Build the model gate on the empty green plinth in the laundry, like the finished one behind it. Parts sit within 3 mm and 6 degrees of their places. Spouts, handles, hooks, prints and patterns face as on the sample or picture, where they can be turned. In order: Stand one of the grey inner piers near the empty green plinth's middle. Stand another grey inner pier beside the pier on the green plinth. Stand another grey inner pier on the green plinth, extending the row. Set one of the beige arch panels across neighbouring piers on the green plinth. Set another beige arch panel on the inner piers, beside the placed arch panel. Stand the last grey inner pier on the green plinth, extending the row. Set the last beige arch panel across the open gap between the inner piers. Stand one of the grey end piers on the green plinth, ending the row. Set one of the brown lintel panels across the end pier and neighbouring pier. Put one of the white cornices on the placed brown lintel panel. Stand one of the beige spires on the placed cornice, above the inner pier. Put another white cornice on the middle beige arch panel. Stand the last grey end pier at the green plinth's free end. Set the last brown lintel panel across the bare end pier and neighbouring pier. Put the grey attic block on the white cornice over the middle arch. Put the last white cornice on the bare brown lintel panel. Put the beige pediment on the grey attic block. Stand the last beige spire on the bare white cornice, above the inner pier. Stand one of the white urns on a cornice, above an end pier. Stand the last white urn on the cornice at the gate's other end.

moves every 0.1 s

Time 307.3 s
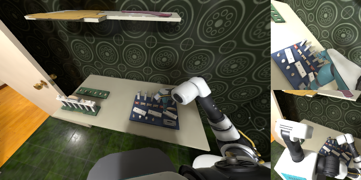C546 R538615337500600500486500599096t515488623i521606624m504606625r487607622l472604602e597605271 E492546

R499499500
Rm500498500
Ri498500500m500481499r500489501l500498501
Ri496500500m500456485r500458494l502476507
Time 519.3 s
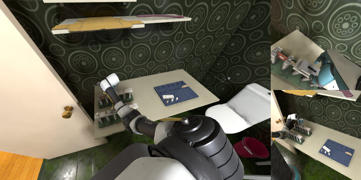C546 R448647397500600500469500595024t515520624i515573625m507544567r490541559l478540552e494614305 E462546

R531473501500502500500m499500505r500499505
R546485502500503500500i500502500m500500504r500499505l500500502
R553498502500503500500r500500502
R555505502500503500500r500500502l501500502
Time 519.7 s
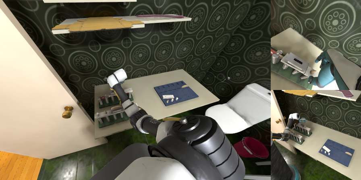C546 R465638398500600500473500596031t515515624i515579625m506544573r490540565l478539557e506618307 E462546

R555509502500503500500m500500501r500500501
R555510502500503500500l500500502
R554511502500503500500l500500502
R554511502500503500500
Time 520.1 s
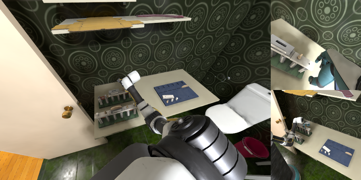C546 R488643399500600500477500597031t515515624i515579625m506544574r490540566l479539559e528622308 E462546

R554510502500504500500
R554510502500504500500
R555510502500503500500
R555511502500503500500
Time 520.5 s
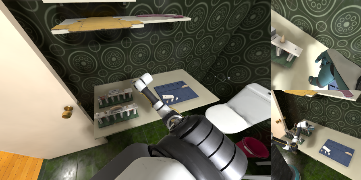C546 R511649400500600500482500598031t515515624i515579625m506544574r490540566l479539560e552618307 E462546

R555510503500503500500
R554510503500503500500
R553510503500503500500
R554511502500504499500
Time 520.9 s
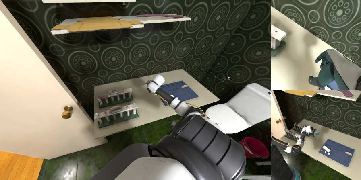C546 R534654402500600500486500599031t515515624i515579625m506544574r490540566l479539560e575606306 E462546

R554511502500504499500
R554511503500503500500
R553510503501503500500
R553511503501503500500
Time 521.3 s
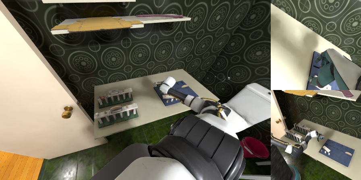C546 R553658403500600500490500600031t515515624i515579625m506544574r490540566l479539560e588591305 E462546

R553514502500503500500
R551518502500503500500
R544526502500503499500
R535532501500503499500
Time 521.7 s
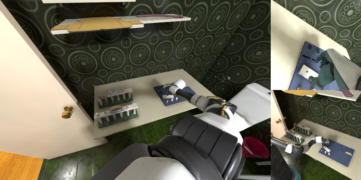C546 R578667405500600500496500600031t515515624i515579625m506544574r490540566l479539560e589590305 E462546

R519529500
R507522499
R500511499
hold
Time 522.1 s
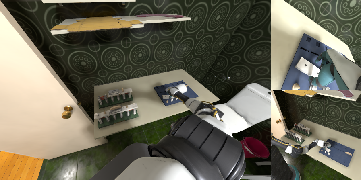C546 R583678405500600500497500600031t515515624i515579625m506544574r490540566l479539560e582599305 E462546

hold
hold
hold
R498498498
R497498498
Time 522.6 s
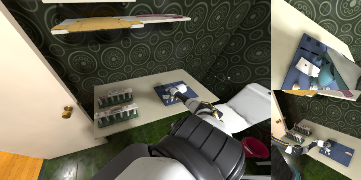C546 R583678405500600500497500600031t515515624i515579625m506544574r490540566l479539560e582599305 E462546

hold
hold
hold
R499502499
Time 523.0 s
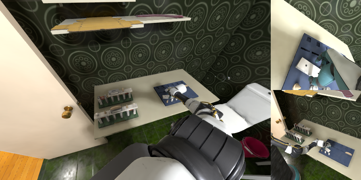C546 R583678405500600500497500600031t515515624i515579625m506544574r490540566l479539560e582599305 E462546

R499506499t500505500i500495500
R498508499
R499507499i500495500
R498504498t500504500i500495500
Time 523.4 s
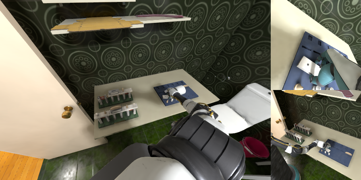C546 R583682405500600500497500600024t515519624i515574625m506544574r490540566l479539560e579602306 E462546

R499500498i500495500
Rt500503500i500495500
Rt500499500i500499500
Rt501506499i501493498m500500499r500500499l500500499
R498496499t501513498i502487497m500500497r500500497l500500497
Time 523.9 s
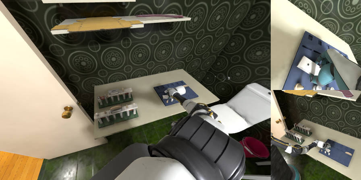C546 R583682405500600500497500600021t515521624i515570625m506544574r490540566l479539559e578602306 E462546

R497491499t501518496i502484496l501500497
R493484498m500500497r500500497
R479477496500499500500t501518496i502483496m500500497r500500497l501501498
R463473494500498500500m500500497r500500497l500500498
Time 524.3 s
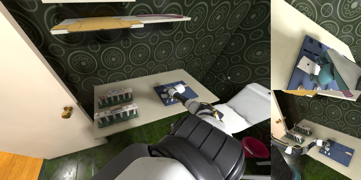C546 R579677404500600500496500600019t515522624i515570625m507544570r490540562l479540556e582599304 E462546

R451475493500498500500t502517496m500500497r500500497l500500498
R446480492500498500500m500500497r500500497l500500498
R444484492500497500500
R443484492500497500500m500500497r500501498l500501498
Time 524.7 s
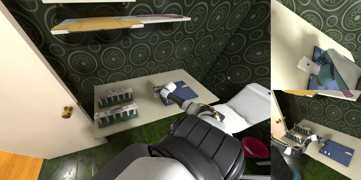C546 R556669401501600500492500600019t515522624i516569626m507544566r491540559l479540553e583600302 E462546

R444484491500497501500
R444484489500497501500
R444485489500497500500m500501498r499501499l500501499
R444485489500497500500
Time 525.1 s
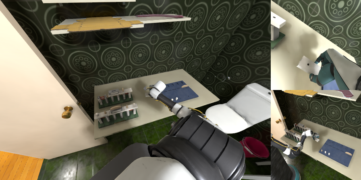C546 R532663397500600501489499599020t515522624i516569626m507545563r490541557l478541552e574610301 E462546

R444484489
R445484488499498500500r500501499
R444485488499497500500
R445485488500497500500
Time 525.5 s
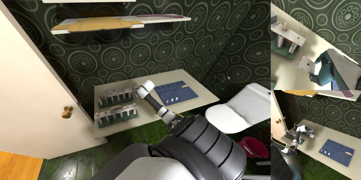C546 R510657393500600500485500599020t515522624i516569626m507545563r490542556l478542551e555621300 E462546

R445485488500497500500
R444484488500497500500
R444484488500497500500
R445484489500498500500
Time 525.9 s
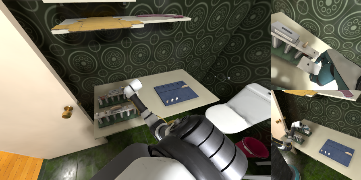C546 R487651388500600500481500598020t515522624i516569626m507545563r490542556l478542551e531627298 E462546

R445484489500498500500
R445485490500497500500
R445485491500497500500
R445484492500497501500
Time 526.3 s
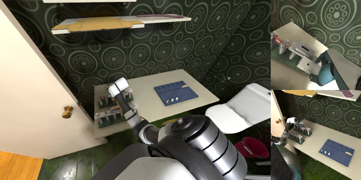C546 R464646385500600500477500597020t515522624i516569626m507545563r490542556l478542551e507625295 E462546

R445484493
R444484495501498500500
R444483499501497500500
R445485502500497500500
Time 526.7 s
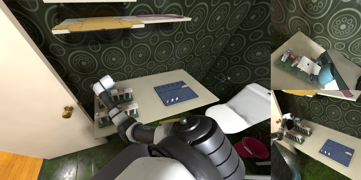C546 R444641384500600500474500597020t515522624i516569626m507545563r490542556l478542551e489616295 E462546

R446491505500498501500
R448501507500498501500
R461518506501498500500
R474531504
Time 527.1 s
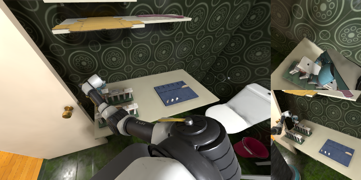C546 R423642388501600500471500596020t515522624i516569626m507545563r490542556l478542551e478604300 E462546

R487532501500499501500
R495522500
R501511499
hold
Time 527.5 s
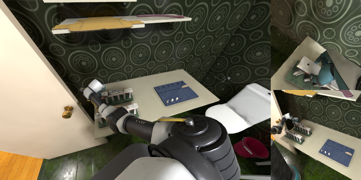C546 R420653388500600500470500595020t515522624i516569626m507545563r490542556l478542551e477602302 E462546

hold
hold
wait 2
R501498499
hold
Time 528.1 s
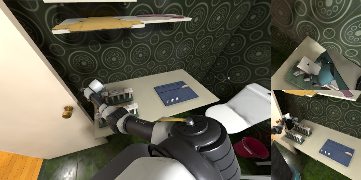C546 R420653388500600500470500596020t515522624i516569626m507545563r490542556l478542551e477603302 E462546

hold
R501497498
hold
R500499498
R500503499
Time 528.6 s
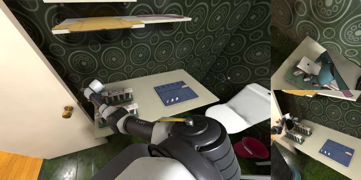C546 R420653388500600500470500596020t515522624i516569626m507545563r490542556l478542551e477603302 E462546

R500507499
R500507499
R499504499
R500502499
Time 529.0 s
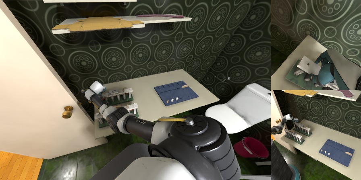C546 R420657388500600500470500596020t515522624i516569626m507545563r490542556l478542551e477603302 E462546

R500502499
hold
hold
hold
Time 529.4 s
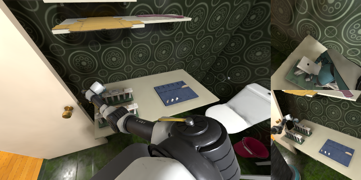C546 R420658388500600500470500596020t515522624i516569626m507545563r490542556l478542551e477603303 E462546

R500499498t502513497i501487497
Rt500504499i500496499
R500498498t500499500i500501500
R500495498t500497500i501503500
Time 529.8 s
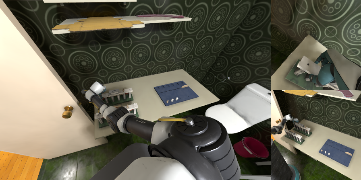C546 R420658388500600500470500596022t515521624i515571626m507545563r490542556l478542551e477603303 E462546

R500489499t500495500i501505500
R501483499t500494500i500507500m500499505r500500503l500499501
R507477501500498500500t500497500m500499506r500499504l500498505
R516474503500496500500t500506500i499495500m500499510r500498509l501498508
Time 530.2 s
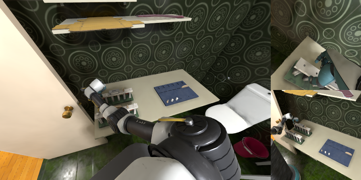C546 R422651389500600500469500595030t515516624i515578626m507544568r490541560l478540555e478603302 E462546

R530474508500493499500t500506500i500489500
R540478511500490499500t500505500i500494500
R546483513500489500500t500504500i500495500
R548486514500488500500
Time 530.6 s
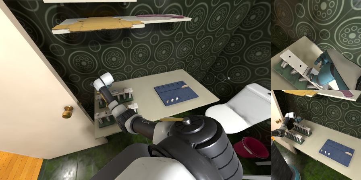C546 R439643394500600500456500590018t516523624i515568626m507543574r490540566l479539559e487610304 E462546

R549488515500488500500t500504500
R548490514500488500500t500501500i500497499
R549492514500488500500t500506499i501493498m500500499r500500499l500500499
R549493514500488500500t500502500i500501500m500500501r500500501l500499500
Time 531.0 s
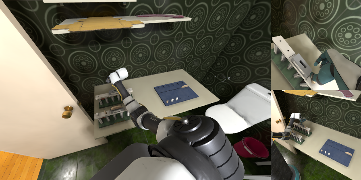C546 R459640401500600500441500581011t516527624i516563624m507543573r490540565l479539559e504614311 E462546

R549498514500488500500t499501500l500500501
R548502514500488500500i499504501r500500501l500500501
R542510512499489500500
R535516510500491500500
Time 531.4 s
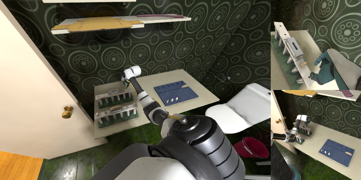C546 R478643406500600500428500569013t515527624i515567626m507543575r490540567l478539560e522613318 E462546

R521519505500495500500
R509515501500498500500
R501508499
hold
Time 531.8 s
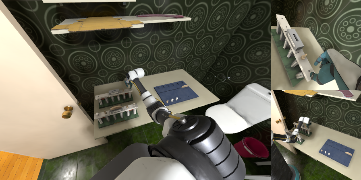C546 R482649408500600500426500567013t515527624i515567626m507543575r490540567l478539560e527613319 E462546

hold
hold
hold
B501496496
B503488489
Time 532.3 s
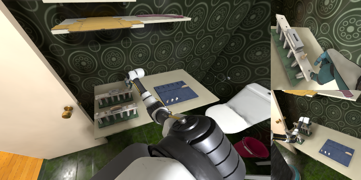C546 R482649408500600500426500567013t515527624i515567626m507543575r490540567l478539560e528613319 E462546

B506478481
B508469474
B510460467
B511454461
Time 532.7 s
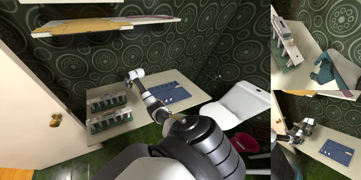C546 R483649408500600500426500567013t515527624i515567626m507543575r490540567l478539560e529613320 E462546

B512448455
B512443451
B513439448
B514437446
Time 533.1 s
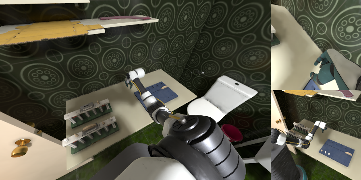C546 R482649408500600500426500567013t515527624i515567626m507543575r490540567l478539560e529613319 E462546

B514438446
B514438447
B513440449
B512444452
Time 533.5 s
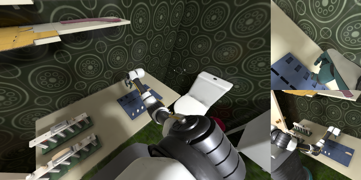C546 R482649407500600500426500567013t515527624i515567626m507543575r490540567l478539560e528613318 E462546

B511449456
B510455461
B509462467
B508470474
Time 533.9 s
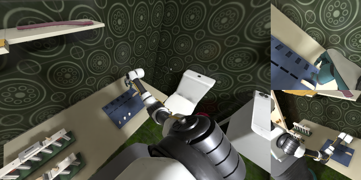C546 R481649407500600500426500567013t515527624i515567626m507543575r490540567l478539560e527613317 E462546

B506479482
B503488490
hold
hold
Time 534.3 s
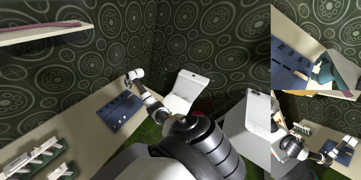C547 R481649407500600500426500567013t515527624i515567626m507543575r490540567l478539560e526613317 E462546

hold
hold
hold
R505505502
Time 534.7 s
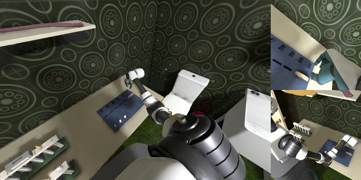C546 R482649408500600500426500567013t515527624i515567626m507543575r490540567l478539560e528613319 E462546

R507511503
R508524502500501500500
R506534501
R503545500
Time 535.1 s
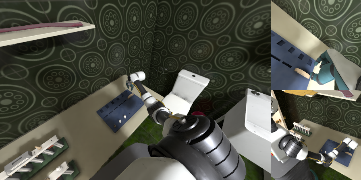C546 R484657409500600500426500568013t515527624i515567626m507543575r490540567l478539560e528613318 E462546

R501546500
R500537499
R501524499
R500510499
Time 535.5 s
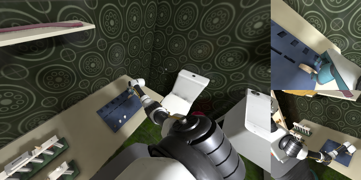C546 R485675409500600500426500568013t515527624i515567626m507543575r490540567l478539560e524613318 E462546

hold
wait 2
R500498498
hold
R500500498
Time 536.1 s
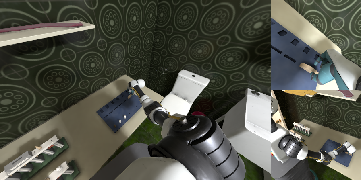C546 R485676409500600500426500568013t515527624i515567626m507543575r490540567l478539560e524613318 E462546

R500505498
R499508498t500505500i500494500
R499509497
R499506497i500494500
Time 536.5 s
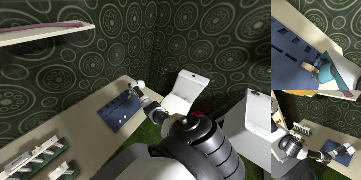C546 R485679409500600500426500568009t515529624i515564626m507543575r490540567l478539560e522613319 E462546

R500502498t500504500i501494500
Ri501494500
Rt500504500i501493500
R500498498t500503499i500495498m500500499r500500499l500500499
